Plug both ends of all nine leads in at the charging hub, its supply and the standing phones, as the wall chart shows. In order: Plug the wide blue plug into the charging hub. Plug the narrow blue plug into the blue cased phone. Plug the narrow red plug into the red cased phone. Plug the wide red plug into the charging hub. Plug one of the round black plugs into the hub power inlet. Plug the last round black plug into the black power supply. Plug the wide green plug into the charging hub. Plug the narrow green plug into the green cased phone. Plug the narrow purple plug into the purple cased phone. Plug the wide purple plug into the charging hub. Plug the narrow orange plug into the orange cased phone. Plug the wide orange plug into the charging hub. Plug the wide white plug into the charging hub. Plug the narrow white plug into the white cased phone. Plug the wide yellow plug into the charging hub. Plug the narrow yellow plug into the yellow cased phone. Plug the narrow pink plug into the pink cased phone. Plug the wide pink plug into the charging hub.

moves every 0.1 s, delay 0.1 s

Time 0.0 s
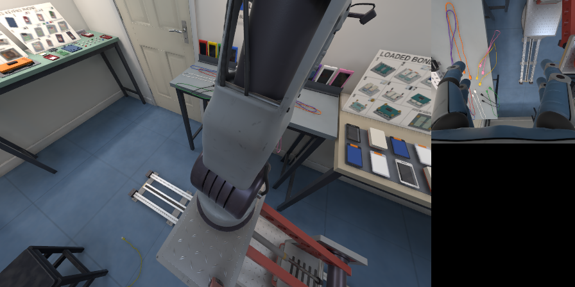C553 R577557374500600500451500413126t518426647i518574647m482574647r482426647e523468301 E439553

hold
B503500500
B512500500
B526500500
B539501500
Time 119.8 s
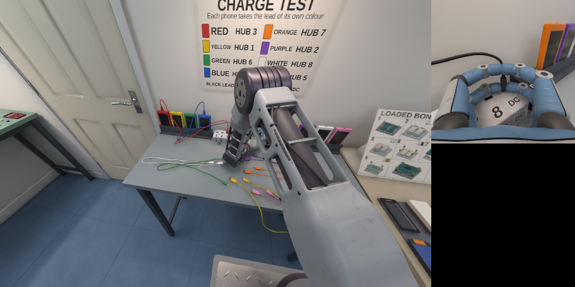C542 R564625408568498573573502432000t519494630i518503630m482511631r482490631e527537336 E509542

R497500498t500476501i500528501m500519500r500480500
R494500494i500531503m500522501r500477502
R491499490i500518501m500521501r500480501
R485496482i500506500m500518500r500486499
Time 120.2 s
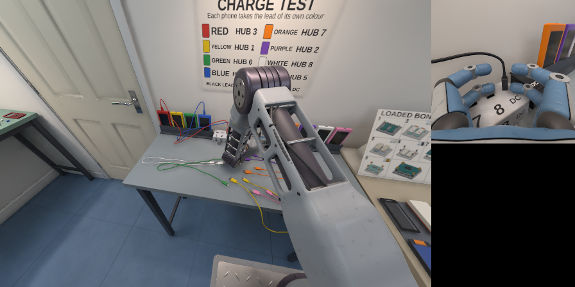C542 R562625408568498573573502432037t519472631i518525630m482522629r482474630e526536335 E509542

R480493476m500514500r500492499
R480492478m500501500r500502500
R484495483m500495501r500506501
R491497491m500493501r500507501
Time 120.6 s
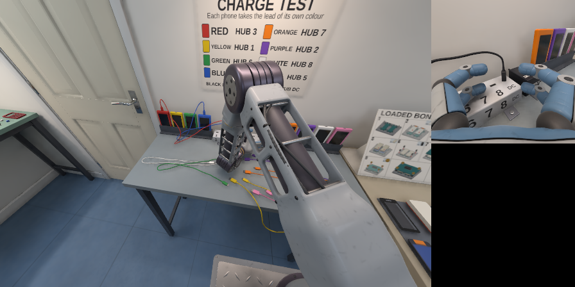C542 R556623400568498573573502432047t519469630i518532630m482539630r482462630e519533332 E509542

hold
Rm500497500
hold
hold
R500498499494497501500
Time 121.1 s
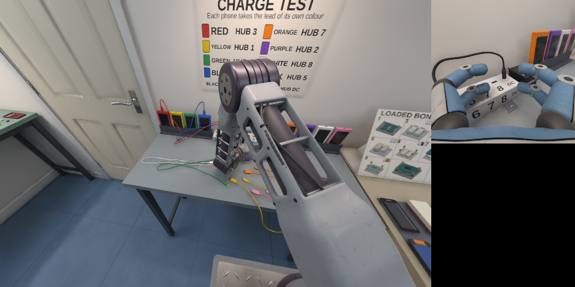C542 R553622397568498573573502432047t519469630i518532630m482532631r482468631e517532331 E509542

R500496498488494502500
R499491496481490504500
R496490495476487504500
R493487492474483504500
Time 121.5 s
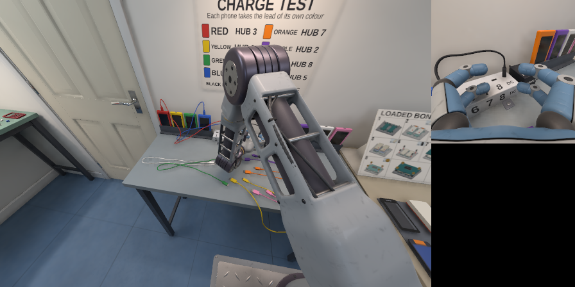C542 R553621396561514578579492440046t519469630i518532630m482531630r482469631e522518324 E509542

R490488492474481504500
R489488490476480503500
R486490489477479501500
R485493488477477499500
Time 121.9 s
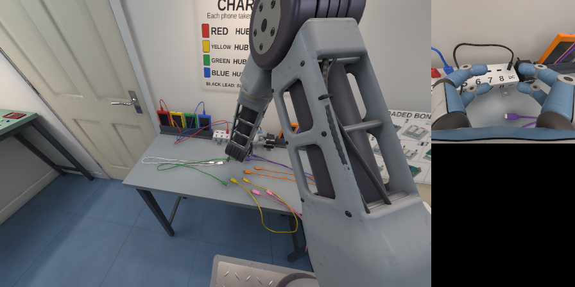C542 R549617393542541581591480463046t519469630i518532630m482531630r482469631e530502314 E509542

R483494488478476498500
R482497487479476498500
R481499488480476497500
R481502488481475496500
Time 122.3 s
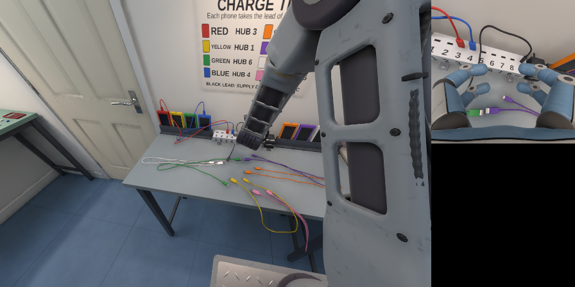C542 R541616388518564575596472501046t519469630i518531630m482531630r482469631e537490302 E509542

R481504488482474495500
R483507488482474494500
R483509489483474493500
R484511490483475493500
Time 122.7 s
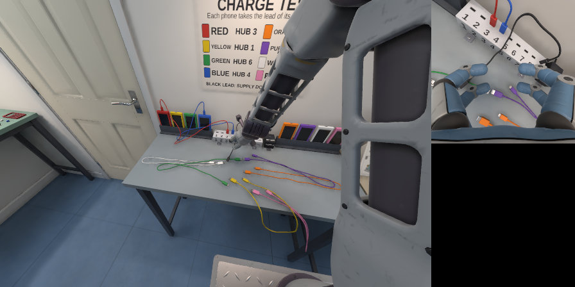C542 R533618382499581559586471542046t519469630i518531630m482531630r482469631e541487297 E509542

R485512491483475493500
R487512492483475492500
R487513492484474492500
R489515493484474492500
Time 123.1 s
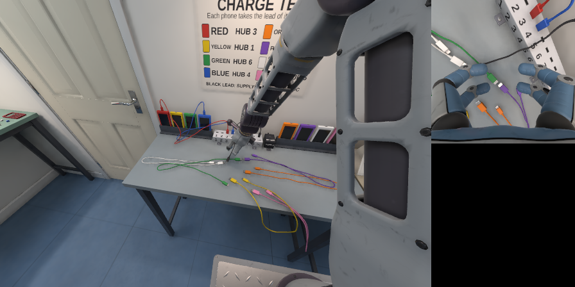C542 R527623378491593536562477575046t519469630i518531630m482531630r482469631e540489300 E509542

R491515494484475491500
R494514495485477491500
R496512496486480492500
R497509498489484494500
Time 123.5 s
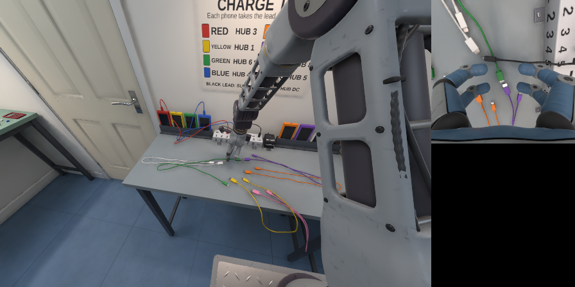C542 R523629374495599512530490595046t519469630i518531630m482531630r482469631e537495307 E509542

R498506499492489496500
R499504500496494498500
R500504500
R500503500
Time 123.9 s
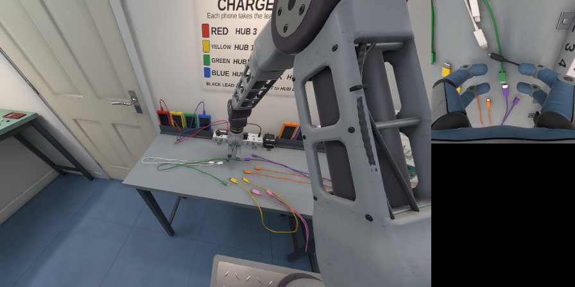C542 R523632373500600500513500599046t519469630i518531630m482531630r482469631e535499312 E509542

R500502500
R500501500
hold
hold
hold
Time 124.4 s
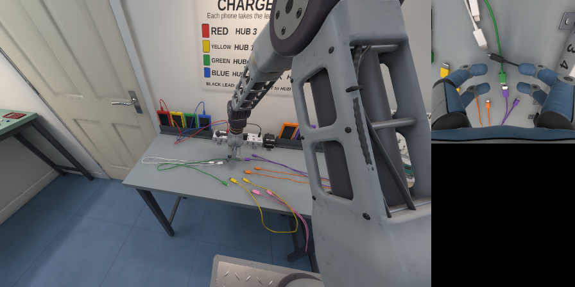C542 R523633373500600500512500599046t519469630i518531630m482531630r482469631e535500312 E509542

R500497501501506500500
R500493502502512499500
R499490503504520499500
R499489503505526499500
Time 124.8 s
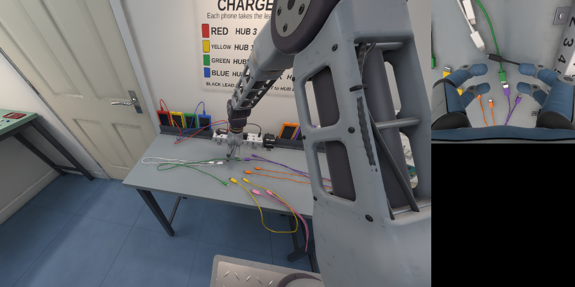C542 R523631374501600502523498597046t519469630i518531630m482531630r482469631e535499311 E509542

R498489503505529500500
R497490503505529500500
R496493502504529500500
R496494502504529501500
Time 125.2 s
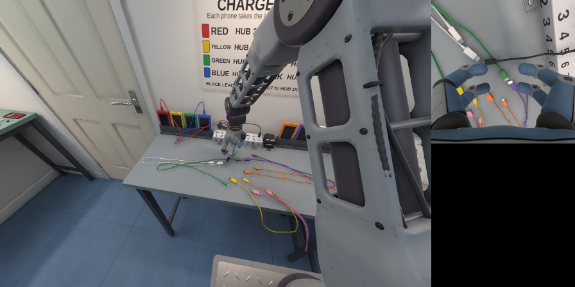C542 R522627375503600508559492580046t519469630i518531630m482531630r482469631e534496308 E509542

R496496502505529501500
R496497501505529501500
R495498500504529502500
R495498500504528503500
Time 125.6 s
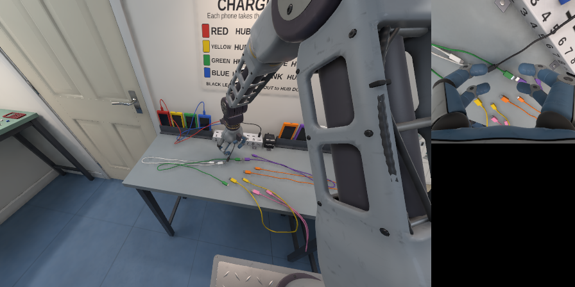C542 R520626376506599512586489549046t519469630i518531630m482531630r482469631e533495306 E509542

R496499500505528503500
R496501500505529503500
R497503499504529503500
R498503499504529503500
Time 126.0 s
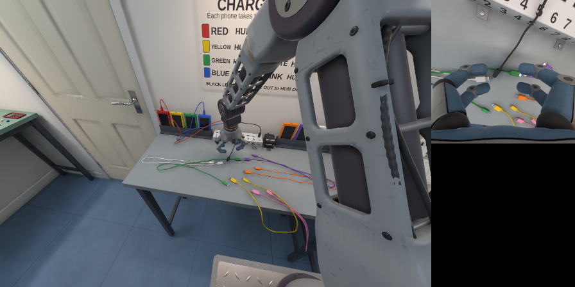C542 R519626376507598516599491511046t519469630i518531630m482531630r482469631e531494305 E509542

R499505499504529503500
R499506499504528504500
R500508499503526504500
R501508498502523503500
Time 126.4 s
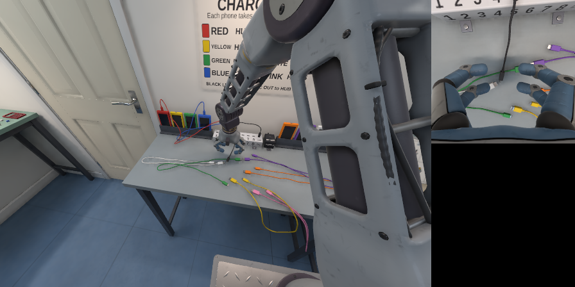C542 R518628376509598518596496471046t519469630i518531630m482531630r482469631e530495305 E509542

R502508499501518502500
R502506499501512501500
R501504500501506501500
R500503499
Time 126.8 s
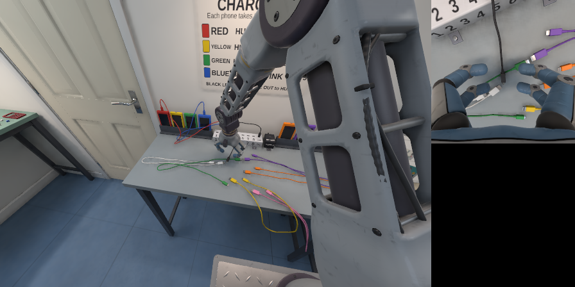C542 R519630375511598517587499450046t519469630i518531630m482531630r482469631e529496307 E509542

R500502500
R500502500
hold
hold
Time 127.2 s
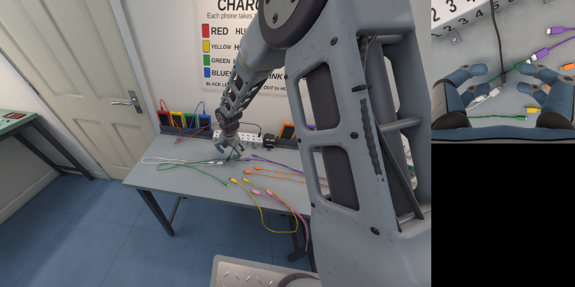C542 R519631375510598518587500450046t519469630i518531630m482531630r482469631e529497307 E509542

hold
R501505501501500499500t499502500i500497500m500497500r500504500
R502510502503500498500t499503500i500495500m500495500r500505500
R502515503503500498500t500504500r500505500
R501514502503500498500t500506500i500495500m500495500r500505500
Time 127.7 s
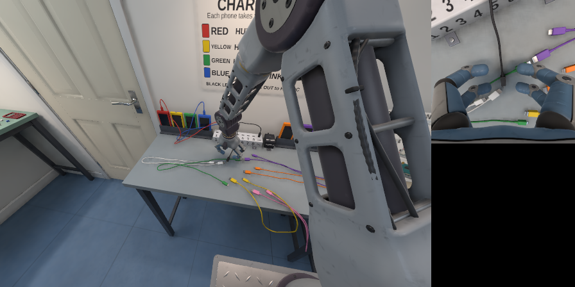C542 R519634376512597520587500450041t518471630i518529630m482528630r482472631e528498308 E509542

R500514502503500499500i500495500m500495500r500505500
R500513501i500495500m500495500r500505500
R501511501t500502500i500495500m500495500r500505500
R501508501t500502500i500495500m500495500r500505500
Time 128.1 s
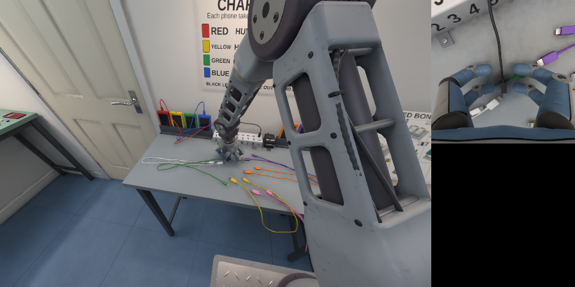C542 R520640376513597523587500450031t518476630i518523630m482523630r482477631e527501311 E509542

R500506500t500503500i500495500m500495500r500505500
R500504500500500499500t500503500i500495500m500495500r500505500
Rt500504500i500495500m500495500r500505500
R500501500t500504500i500495500m500495500r500505500
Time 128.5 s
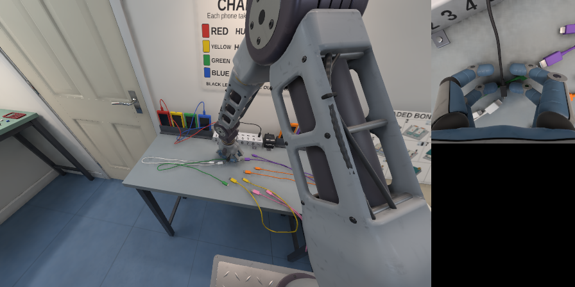C542 R520641376514596523587500450022t518479630i518517630m482517630r482483630e526502313 E509542

Rt500504500i500495500m500495500r500505500
Rt500504500i500495500m500495500r500505500
Rt500504500i500495500m500495500r500505500
Rt500504500i500495500m500498500r500505500
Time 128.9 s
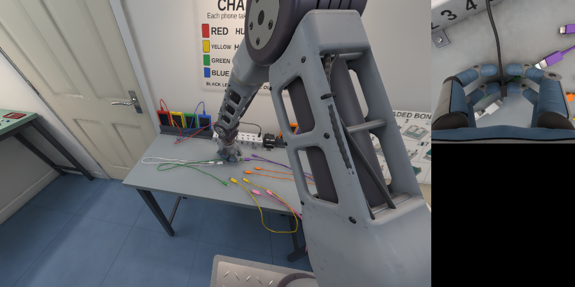C542 R520642377514596523587499450012t518484631i518512630m482512631r482487630e526502313 E509542

Rt500504500i500495500m500501500r500500501
Rt500504500i500495500m500501499r500499500
Rt500504500i500495500r500499500
Rt500504500i500495500
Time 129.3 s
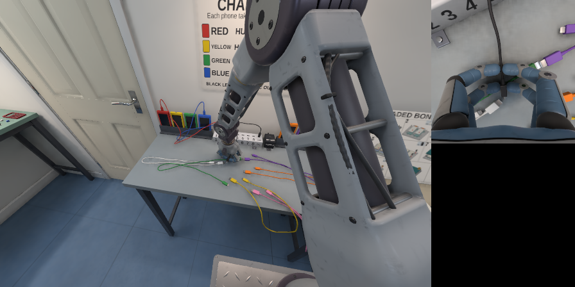C542 R520642376514596522587499450001t518489631i518506630m482513631r482487631e526502313 E509542

Rt500504500i500495500
Rt500505499
Rt500503499i500498499
Rt500506496i500492495m500493497r500507497
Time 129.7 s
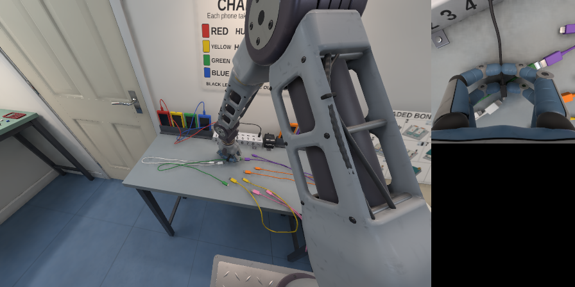C542 R520642376514596522587499450000t518491633i518505632m482513630r482487630e526502313 E509542

Rt500511492i500483488m500485492r500515492
Rt500516487i500477481m500479486r500522486
Ri500476481m500480486
Rm500480487
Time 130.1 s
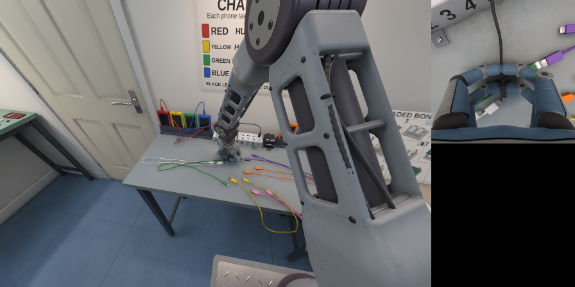C542 R520642376514596522586499450000t518491632i518504631m482510629r482489629e526503313 E509542

Rt500516488
hold
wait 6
R501498500501500501500
R503489500502500502500
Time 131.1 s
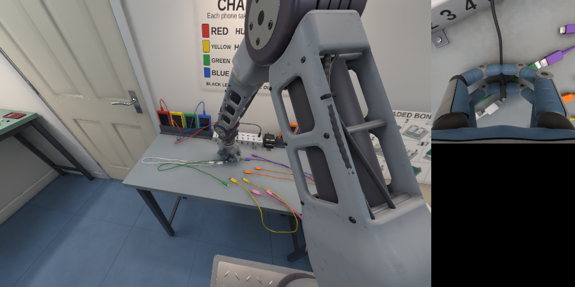C542 R520642376513596523587500450000t518491632i518504631m482510629r482489629e526502313 E509542

R506479499504499504500
R510474498509495509500
R514475498513493514500
R515480499512494512500
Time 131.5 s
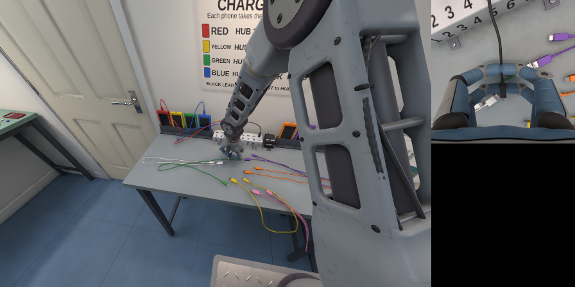C542 R522634376504595532588512454000t518491632i518504631m482510629r482489629e531497308 E509542

R511487500508496507500
R506492498506497505500
R505493498506498504500
R508493500507498503500
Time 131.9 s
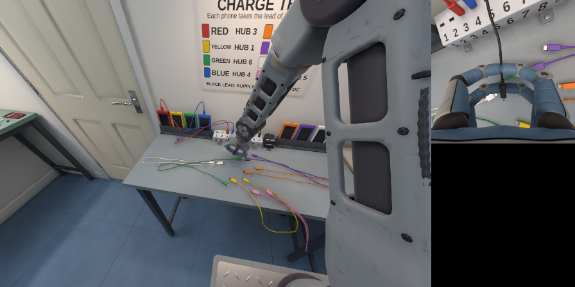C542 R526628376491590543588527461000t518491632i518504631m482510629r482489629e538491302 E509542

R509493501507498502500
R512490501509498503500
R521484502515498504500
R530480504521498503500
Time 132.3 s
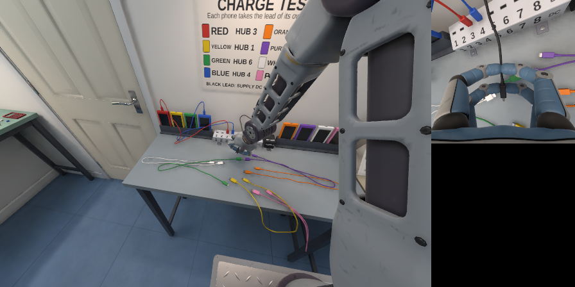C542 R530624377486584552588535467000t518491632i518504631m482510629r482489629e542489300 E509542

R535478507524499500500
R536480510526499497500
R538483513526501494500
R539486515526502490500
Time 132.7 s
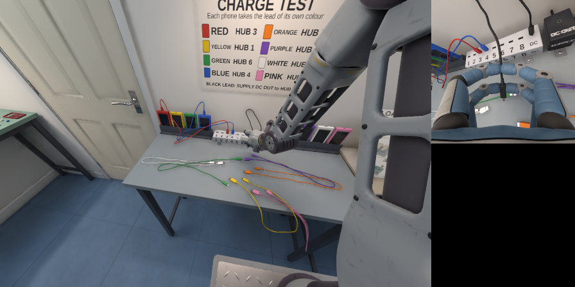C542 R544615381486562577589542482000t518491632i518504631m482510629r482489629e550487299 E509542

R538488518525503486500r500521487
R537492519525504483500t500517487
R534496521524505481500
R531500522524506480500
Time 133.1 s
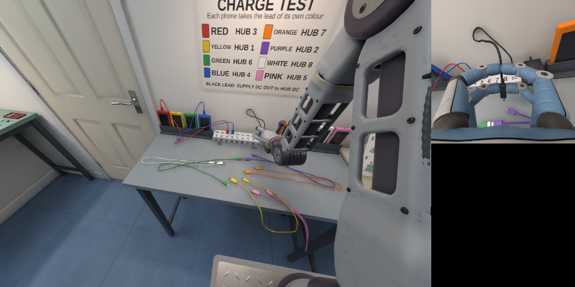C542 R560609388499534594595528491000t518491632i518504631m482510629r482489629e557494308 E509542

R526503522523507478500
R524506523520507480500
R524509527515507486500
R524511529510505493500
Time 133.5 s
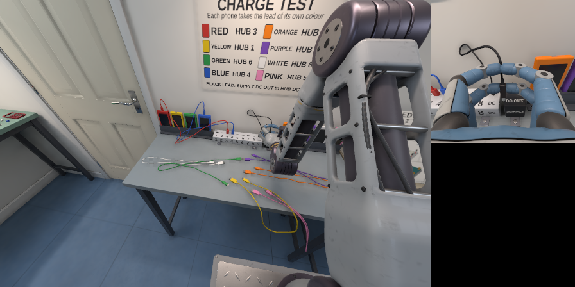C542 R571609397513504599599504487000t518491632i518504631m482510629r482489629e561511323 E509542

R517512525506503497500
R510510517504502499500
R503508508
R501505503
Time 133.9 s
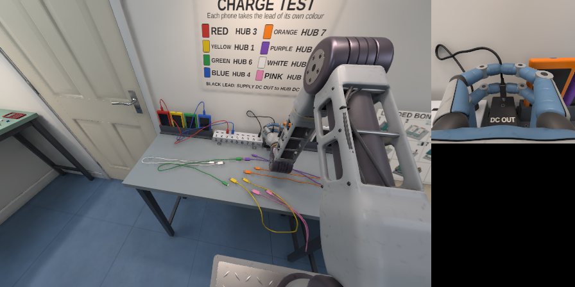C542 R578613406517495598598501483000t518491632i518504631m482510629r482489629e564523330 E509542

R499503500
R500503500
hold
R500501501
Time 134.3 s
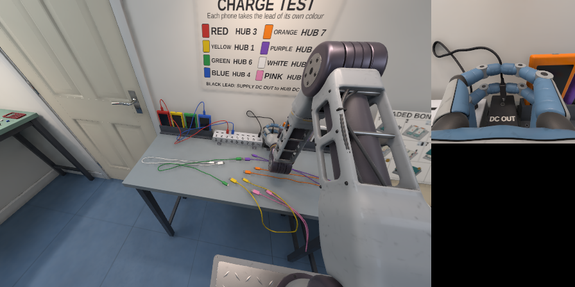C542 R578615406518495598598501482000t518491632i518504631m482510629r482489629e564525332 E509542

hold
hold
R500501500
hold
hold
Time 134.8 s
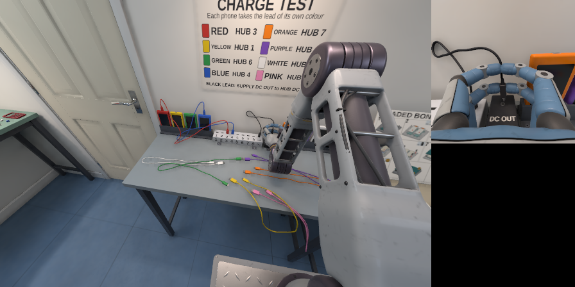C542 R578615407518495598598501482000t518492632i518504631m482510629r482489629e564525332 E509542

hold
R500501500
R499503500501500501500
R499505500501499502500
R499506500
R500506500
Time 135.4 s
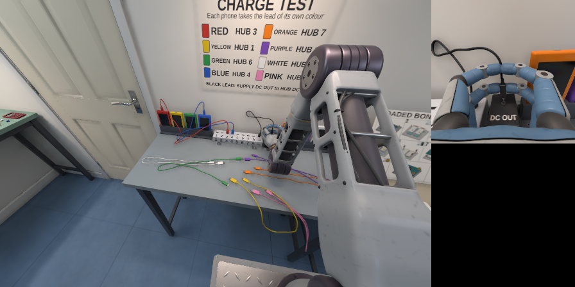C542 R577616407517494598599502483000t518492632i518504631m482510629r482489629e564526332 E509542

R499506500
R500506499
R500506498
R500506498
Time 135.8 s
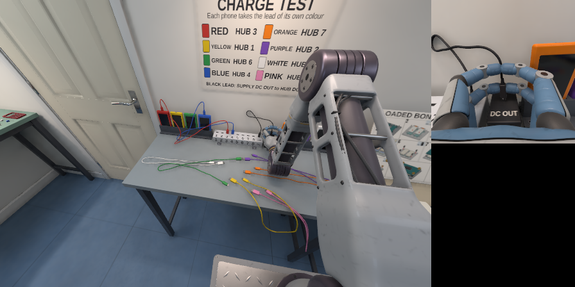C542 R577618406517494598599503483000t518492632i518504631m482510629r482489629e564529334 E509542

R499508499
R500510499
R500512499
R500514498i500476481m500480487r500521486
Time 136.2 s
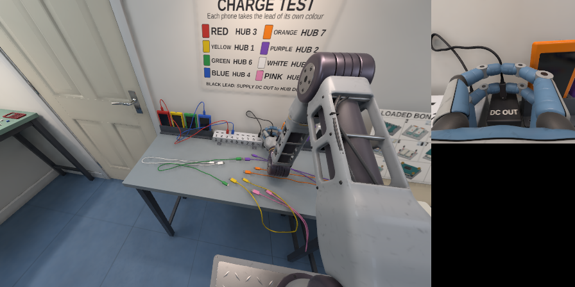C542 R577619407517493598599503483000t518492632i518504632m482510629r482489630e564530334 E509542

R500500499499500500500
R500495498500500500500
hold
hold
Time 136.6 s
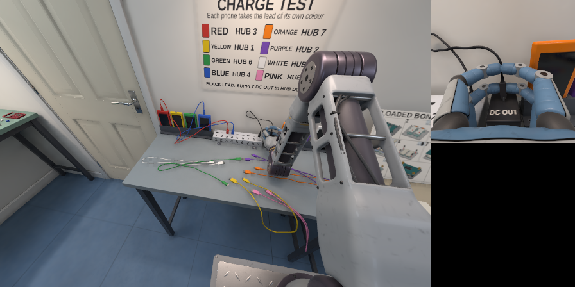C542 R577619406517494598599503483000t518491632i518504632m482510629r482489630e564529334 E509542

hold
hold
hold
hold
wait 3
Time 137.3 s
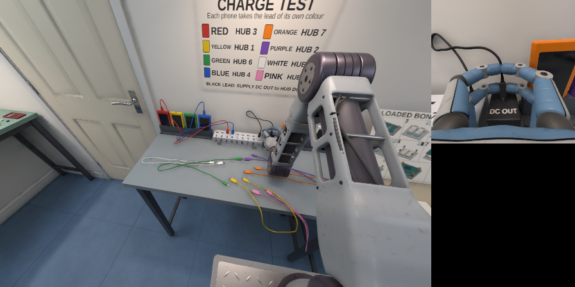C542 R577619406517494598599503483000t518491632i518504632m482510629r482489630e564529334 E509542

hold
hold
hold
hold
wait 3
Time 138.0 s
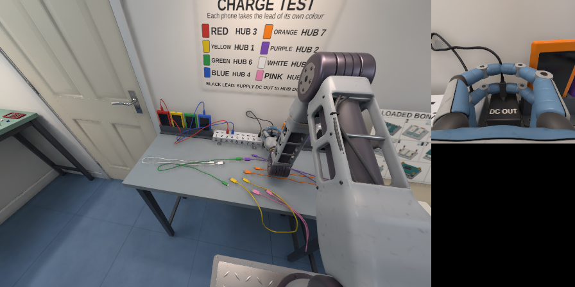C542 R577619406517494598599503483000t518491632i518504632m482510629r482489630e564529334 E509542

hold
hold
hold
hold
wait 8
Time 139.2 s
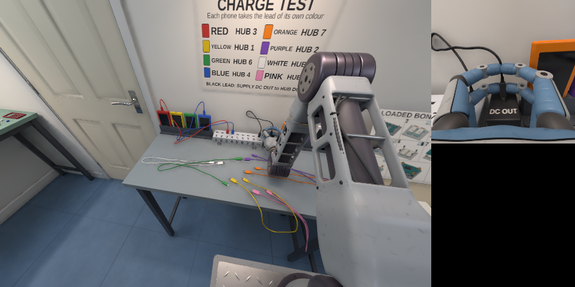C542 R577619406517494598599503483000t518491632i518504632m482510629r482489630e564529334 E509542

hold
hold
hold
hold
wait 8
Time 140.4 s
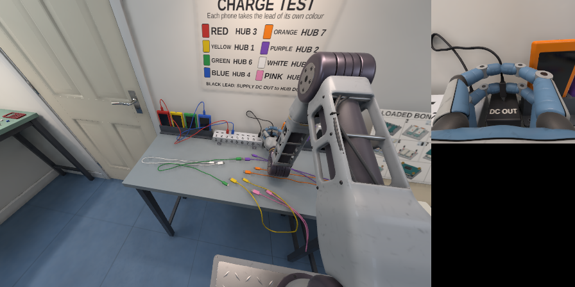C542 R577619406517494598599503483000t518491632i518504632m482510629r482489630e564529334 E509542

hold
hold
hold
hold
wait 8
